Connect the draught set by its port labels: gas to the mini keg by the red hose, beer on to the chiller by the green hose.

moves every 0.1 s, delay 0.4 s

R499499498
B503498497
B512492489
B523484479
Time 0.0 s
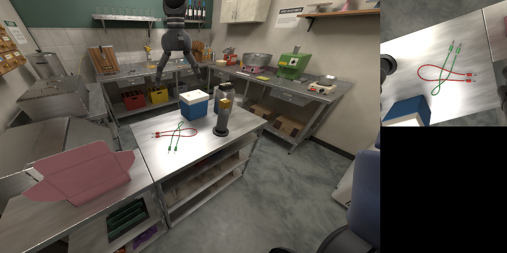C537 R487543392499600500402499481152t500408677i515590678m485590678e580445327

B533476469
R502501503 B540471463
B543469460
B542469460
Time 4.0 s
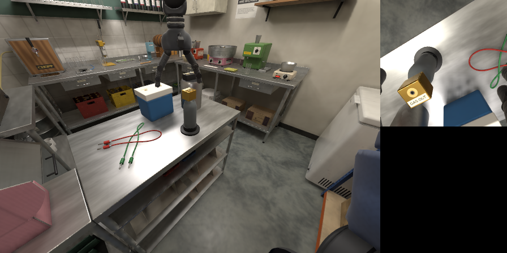C537 R487543392499600500402499481152t500408677i515590678m485590678e580446327

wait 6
R489506496500495500500t500502500i500498500m500498500
R477514493501489500500t500511500i500489500m500489500
R464523490501482500500t500512500i500488500m500488500e478506513
R454528488501477501500t500511499i500489499m500489499e472506514
R450532486501474501500t500508499i500490499m500490499
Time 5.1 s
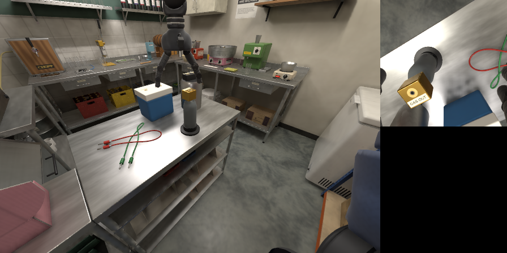C537 R486543392499600500402499481152t500408677i515590678m485590678e580446327

R450532486502474501500t500507500i500489500m500489500
R450532486502475502500t500506500i500488500m500488500
R450532486501475502500t500506500i500488500m500488500e465512515
R450532486500474502500t500507500i500488500m500488500e461512513
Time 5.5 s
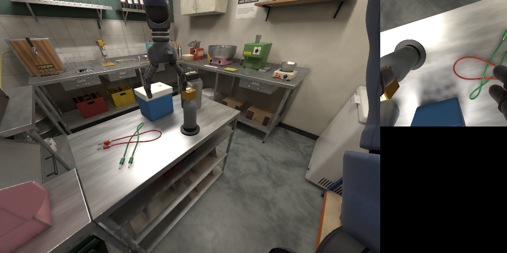C537 R471554388499600501411499454133t500421677i515577678m485577678e571447331

R449532487500474502500t500508500i500488500m500488500e458513512
R449531487500474502500t500508500i500488500m500488500e456514511
R449531487500474501500t500509500i500488499m500488499
R449531487500474501500t500509500i500495500m500495500
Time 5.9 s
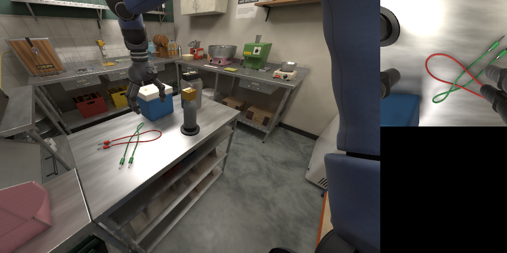C537 R447570382498600501438500422108t500430677i515561678m485561678e550452338

R449531488500474501500t500510500i500495499m500495499
R449532488500473500500t500510500e446517499
R449532488500473500500t500510499e443517494
R449533487501473500500t500502500i500496499m500496499
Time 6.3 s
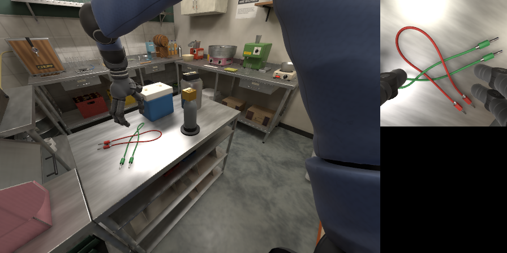C537 R426583377497600500472499404085t500440677i515548677m485548677e530458341

R452533488501474500500t500509499i500490498m500490498
R459531490501477500500t500502499i500501500m500501500e458529503
R468528493500480501500i500503501m500503501e470534512
R479523496500485501500i500505501m500505501e483531515
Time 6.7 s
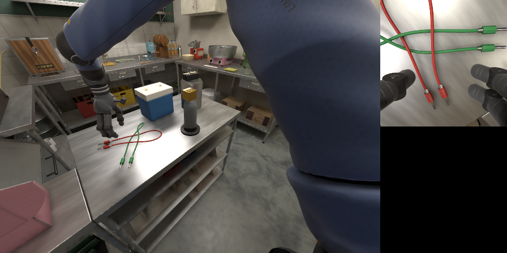C537 R405598372499600498511498401072t500451676i515545677m485545677e506465339

R488517497501490501500e489521510
R496509497501495501500e494510504
R499502498e498504502
hold
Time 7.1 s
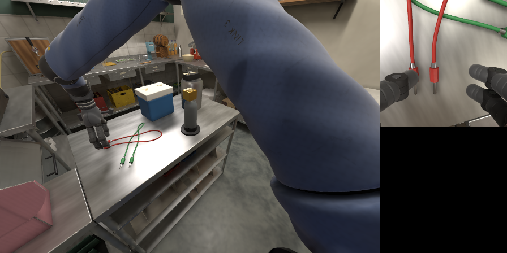C537 R392609369500600498537498407069t500454675i515545677m485545677e494474340

R501499500500500500500
hold
R500500499
R502505494501502500500
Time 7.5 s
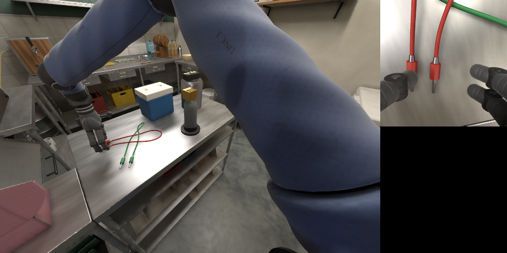C537 R390612369499600499543499410070t500453675i515545677m485545677e491478342

R505511490501503499500
R504516492e499515511
R501517496e500522517
R501515499e499520514
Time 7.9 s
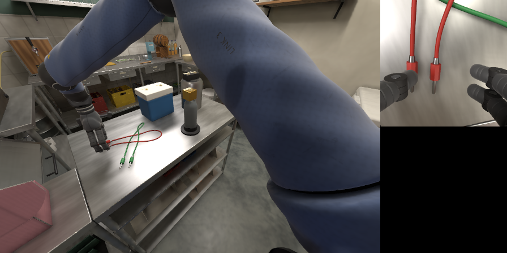C537 R390613368500600499543499410070t500453675i515545677m485545677e491478342

R501511499
R502505495
R504504491
R508504486
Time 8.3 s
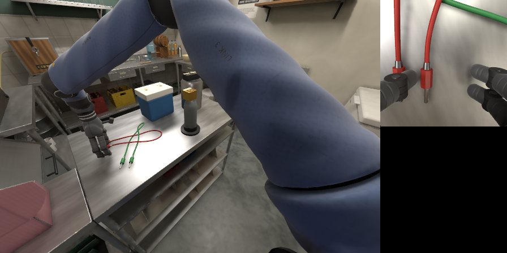C537 R391621366500600499541499409070t500453675i515545677m485545677e491485347

R510504483i500502500m500503500
R508504486t500503500i500503501m500504501
Rt500504500
Ri500504501m500504501
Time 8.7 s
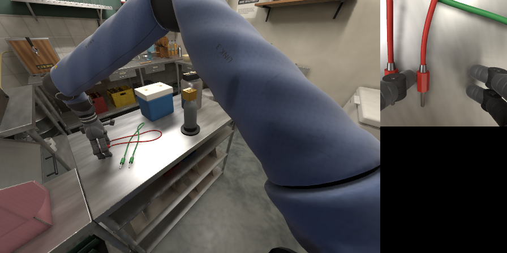C537 R392621365500600500541500409070t500451675i515544676m485543676e492485348

Rt500504500m500504501
Rt500507495i500498494m500498494
R500505499499499499500t500507493i500497493m500497493
R498507501499497499500t500506493i500496493m500496493
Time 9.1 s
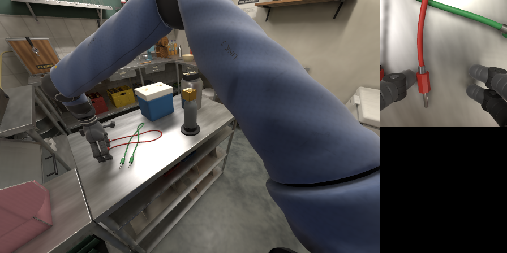C537 R394621361500600500541500409070t500451675i515544676m485544676e494484349

R498506502499496499500t500505493i500496493m500495493
R498505502499496499500t500504495i500495493m500495493
R498506501499496499500t500503496i500495492m500496492
R498506501499496499500t500502497i500496494m500496494
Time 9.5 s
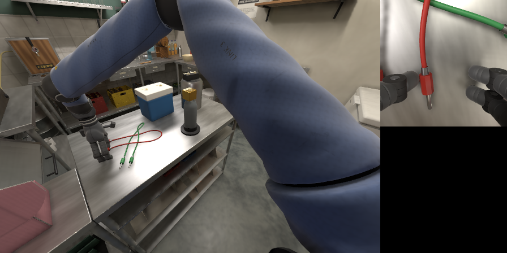C537 R394622362500600499542499409061t500457669i515541670m485541670e493485348

R498507501499496499500t500502498i500496497m500496497
R498507501499496499500t500502497i500496499m500495499
R499506500t500503498i500495500m500495500
R499505500t500503500i500495500m500495500e497511506
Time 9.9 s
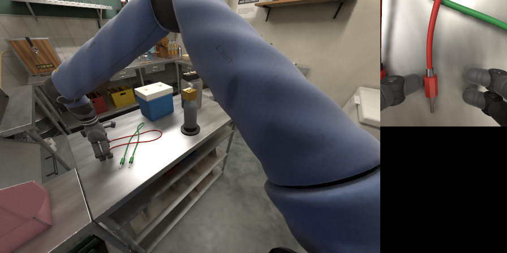C537 R393624363501600499547499412050t500462662i515535661m485535661e491486348

R499504500t500504501i500495500m500495500e499514508
R498504501i500495500m500495500e499514508
R498504501t500506501i500495500m500495500e498511505
R498504501i500495500m500496500
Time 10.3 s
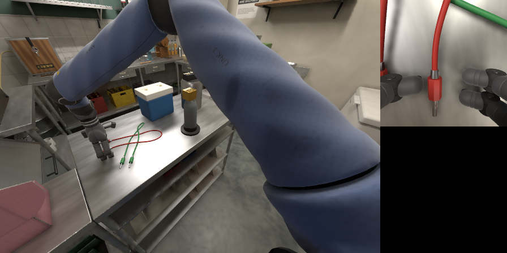C537 R393626364501600499550498414042t500465658i515530660m485530660e490488349

R498504501i500495500m500496500
R499504501t500503501i500496500m500496500
R499504501t500503502i500496501m500496501
R498503501t500503502i500496501m500496501
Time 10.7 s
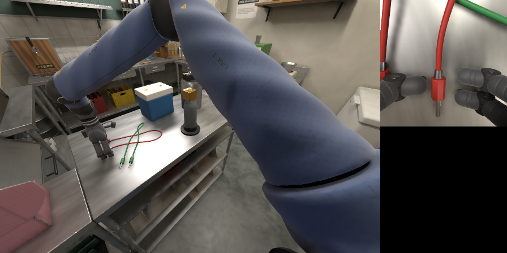C537 R392626365501600499550498413031t500471657i515524660m485524659e490490351

R499503500t500503502i500496501m500496501
Rt500503502i500495501m500496501
Rt500503501i500495500m500496500
Rt500504501i500495500m500496501
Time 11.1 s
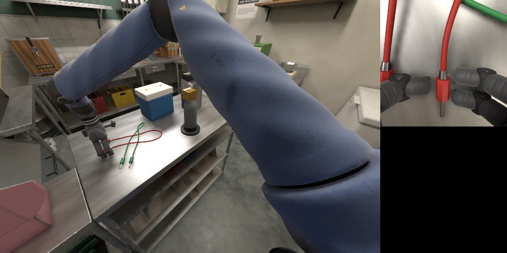C537 R391626366501600499550498414023t500475657i515520659m485520659e490491351

Rt500499501i500495500m500496500
Rt500505498i500496498m500496498
Rt500512494i500490495m500491495
Rt500519490i500487492m500487492
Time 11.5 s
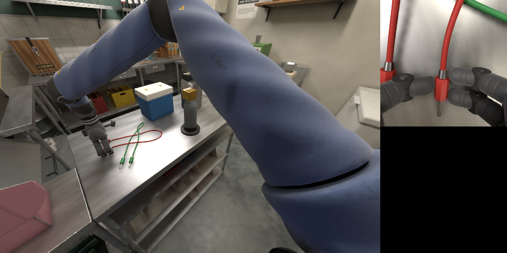C537 R391626367501600499550498414015t500478658i515515660m485516660e490491350

Rt500518491i500485492m500486493
hold
hold
hold
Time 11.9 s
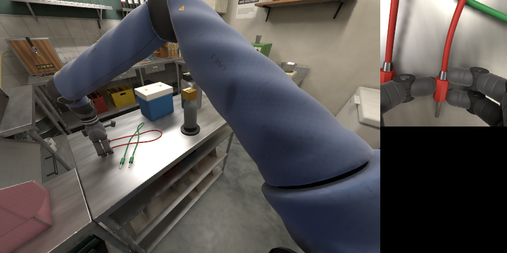C537 R391626367502600499550498414010t500481656i515513659m485514658e490491350

R500499498
R500495498
R500485499
R500476499t500515493i500487494m500487494
R500480499t500512495i500489495m500489496
Rm500489495
Rt500513494i500488494m500488495
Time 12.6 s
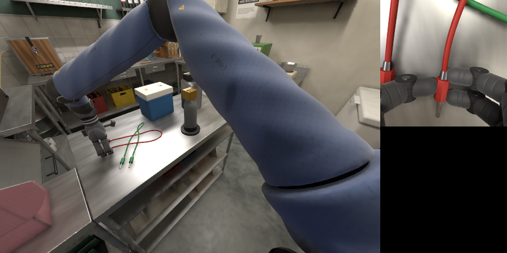C537 R391624366502600498550498414009t500481656i515513659m485514659e490489350

hold
hold
R503489504502494497500
R506478512505486494500
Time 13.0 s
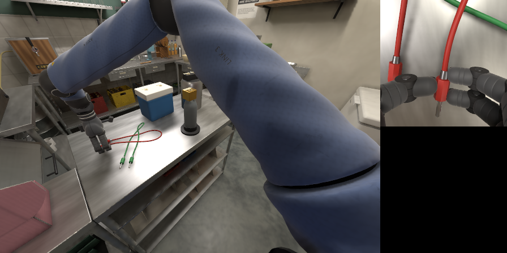C537 R391619366502600498550498414010t500481657i515513660m485514660e491487349

R511466523508479492500t500514493i500486493m500487493e486482478
R517461532510474490500e491487484
R521460540511472489500e495487486
R522461542512472489500t500516491i500485491m500485492e498479480
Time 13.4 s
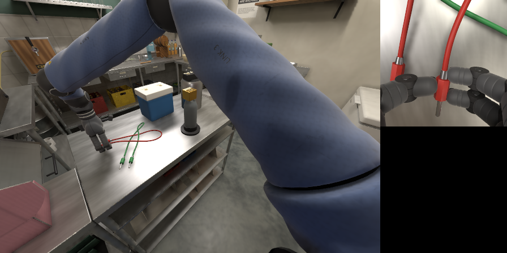C537 R392615369506600502558498419010t500481658i515513660m485514660e488482343

R522461542514472491500t500518490i500483490m500484491e508478487
R523461542515472493500t500519489m500483490e518477492
R525462543515472494500e529477498
R526463544516472495500e540480505
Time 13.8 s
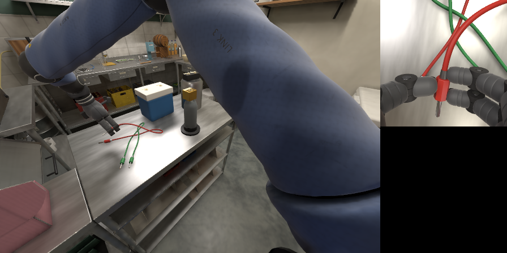C537 R401599385515597521585498447009t500481658i515513661m485514660e488475337

R527464543516472497500
R528465543516473499500
R530466543515473501500
R532468542515472503500
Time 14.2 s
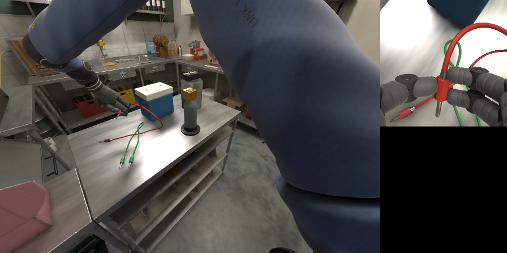C537 R410583404509588546599497485009t500482658i515513661m485514660e500465336

R534472541514473504500
R533474538513475505500e583498514
R533478536512476506500e584506515
R533479534511477507500e586514517
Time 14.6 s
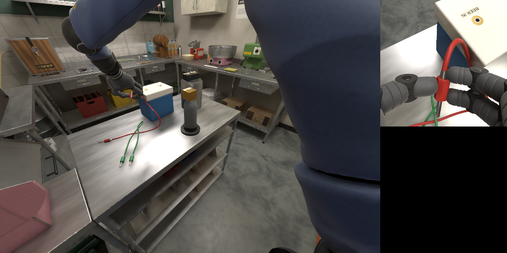C537 R422569423488576563597496524009t500482658i515513661m485514660e526455338

R534481533510478508500e587523518
R534483532510479508500
R535485531509479509500
R537486531508478510500
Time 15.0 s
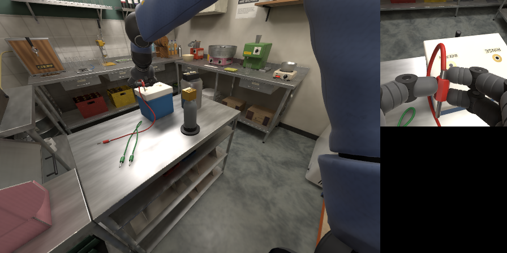C537 R434560437464565567586495551009t500482658i515512661m485514660e551454341

R542487533507478511500e573550514
R546488535507477511500e565554513
R550489535507476512500e556559515
R551490535506476513500e545562518
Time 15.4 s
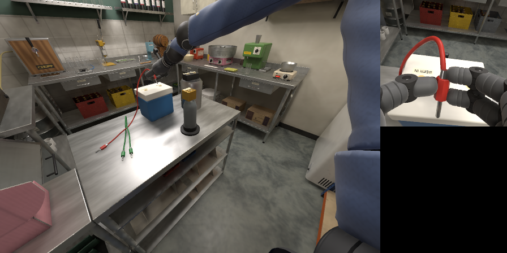C537 R450553452436549559565494576009t500482658i515512661m485514660e592469347

R549492533505477514500e531563521
R544494530504478513500e517563524
R536496524503481512500e503556525
R528496520502483510500e492551525
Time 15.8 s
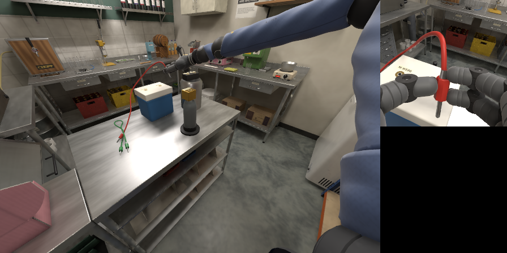C537 R467549464416536541542494591009t500482658i515512661m485514660e610483350

R523496517501484509500e485554527
R522497516500485509500e479560530
R518500513500487509500e475562529
R512500510500489508500e474563527
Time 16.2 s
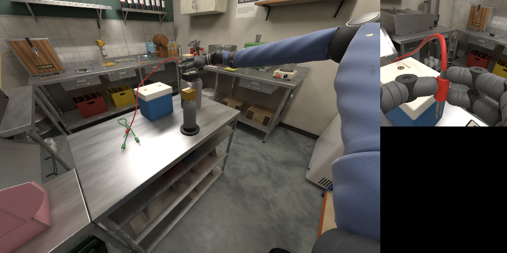C537 R484546475403520516515493599009t500482658i515512661m485514660e617505358

R508499507500489507500e468567527
R507500506499489507500e461572525
R504503504499489507500e456573523
R501504502499490507500e457565519
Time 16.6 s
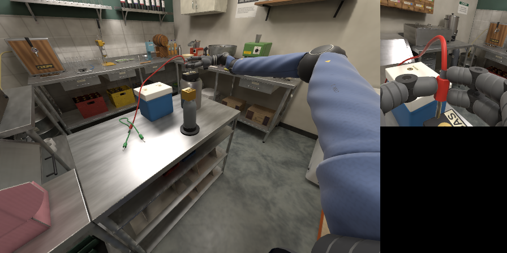C537 R493545482400508495494492600009t500482658i515512661m485514660e608528370

R500504500e469543511
Re484522505
hold
R499498497499499501500
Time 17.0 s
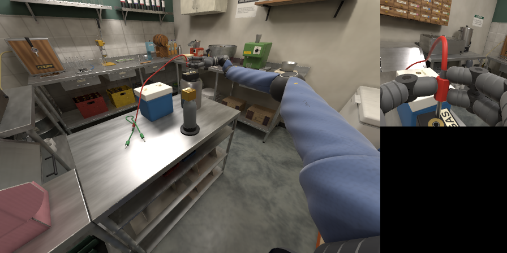C537 R495545484402501480480491598009t500482658i515512661m485514660e594551378

R498499498
hold
hold
hold
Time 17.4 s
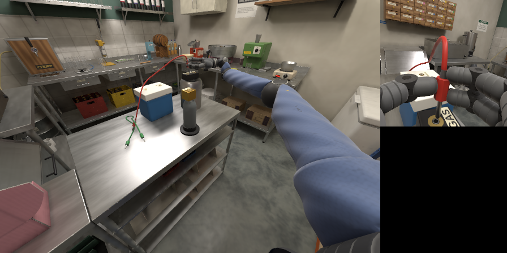C537 R495546484402498478478491597009t500482658i515512661m485514660e591555379

R499497497
R499496496
R499496495
hold
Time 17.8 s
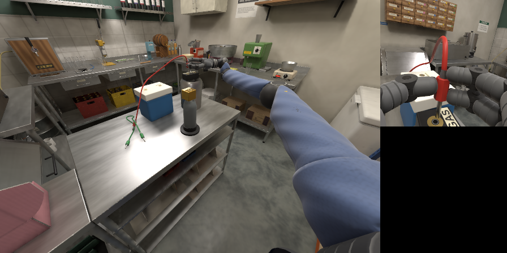C537 R495546484403498478478492597009t500482658i515512661m485514660e591555379

hold
R498498498
hold
hold
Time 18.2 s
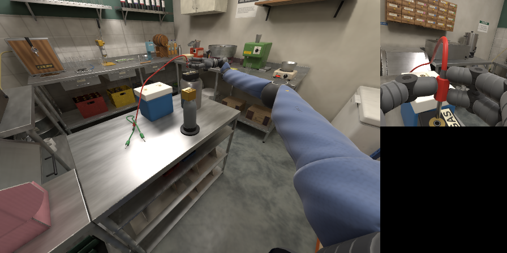C537 R495546483402498478478492597009t500482658i515512661m485514660e592555379

hold
hold
hold
hold
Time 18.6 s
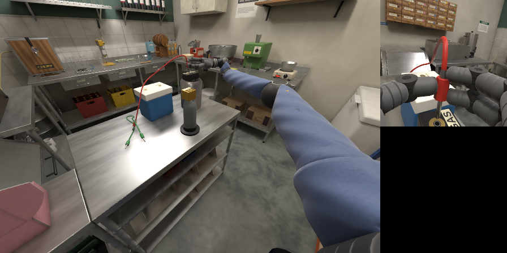C537 R495546483403498478478492597009t500482658i515512661m485514660e591555379

hold
hold
hold
hold
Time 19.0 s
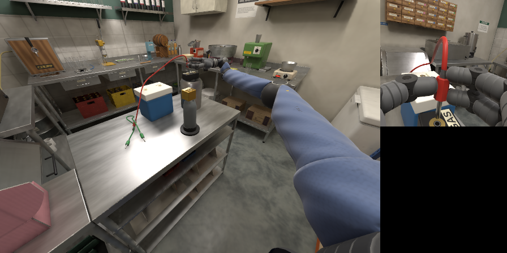C537 R495546483403498478478492597009t500482658i515512661m485514660e591555379

hold
hold
hold
hold
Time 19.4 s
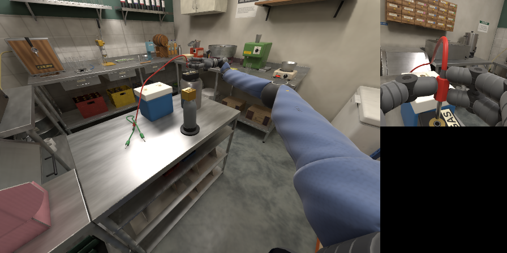C537 R495546483403498478478492597008t500482658i515512660m485514660e591555379

hold
hold
hold
hold
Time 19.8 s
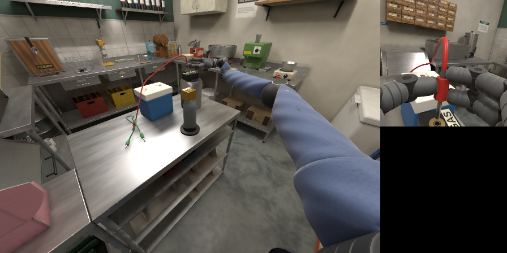C537 R495546483403498478478492597008t500482658i515512660m485514660e591555379

hold
hold
hold
hold
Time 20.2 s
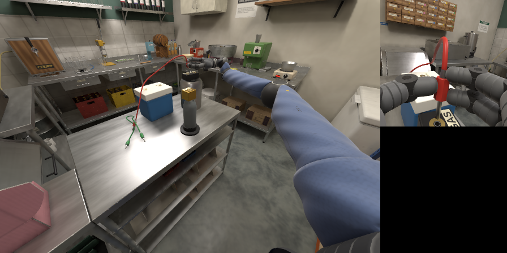C537 R495546483403498478478492597008t500482658i515512660m485514660e591555379

hold
hold
hold
hold
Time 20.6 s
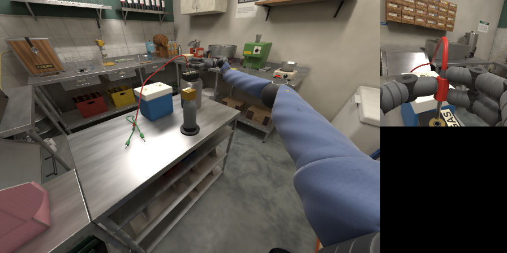C537 R495546483403498478478492597008t500482658i515512660m485514660e591555379

hold
hold
hold
hold
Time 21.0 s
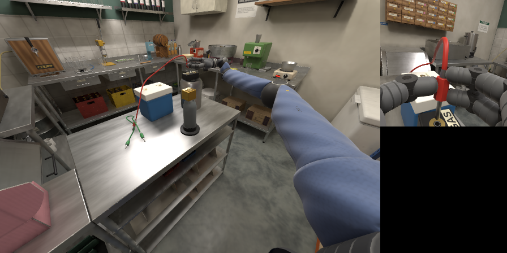C537 R495546483403498478478492597008t500482658i515512660m485514660e591555379

hold
hold
hold
hold
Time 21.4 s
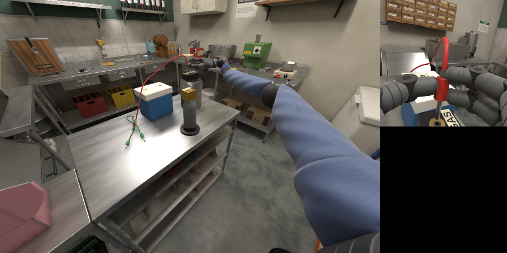C537 R495546483403498478478492597008t500482658i515512660m485514660e591555379

hold
hold
hold
hold
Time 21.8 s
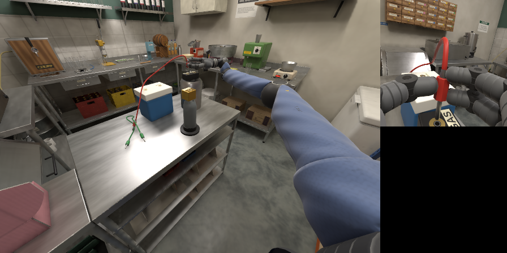C537 R495546483403498478478492597008t500482658i515512660m485514660e591555379

hold
hold
hold
hold
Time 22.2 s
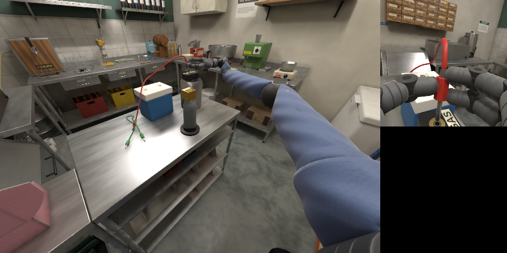C537 R495546483403498478478492597008t500482658i515511660m485514660e591555379

hold
hold
hold
hold
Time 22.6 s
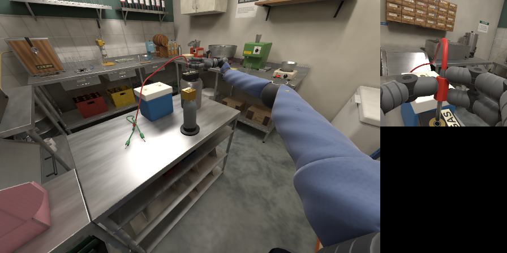C537 R495546483403498478478492597008t500482658i515511660m485514660e591555379

hold
hold
hold
hold
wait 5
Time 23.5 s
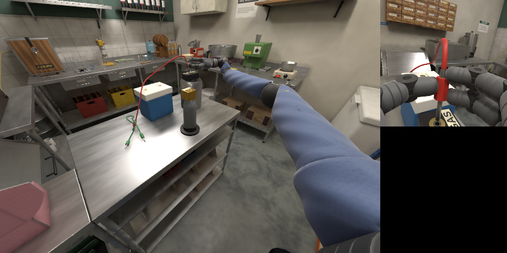C537 R495546483403498478478492597008t500482658i515511660m485514660e591555379

hold
hold
hold
hold
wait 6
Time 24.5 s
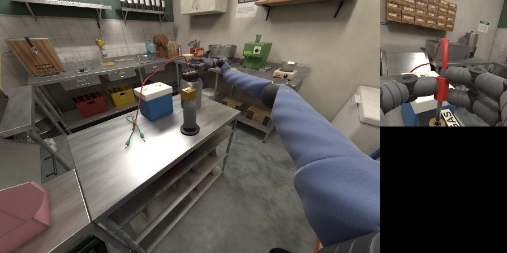C537 R495546483403498478478492597008t500482658i515511660m485514660e591555379

R498498498500500502500
R498500498499500504500
R498502498498500506500
R499501498498500507500
R499501498498500507500
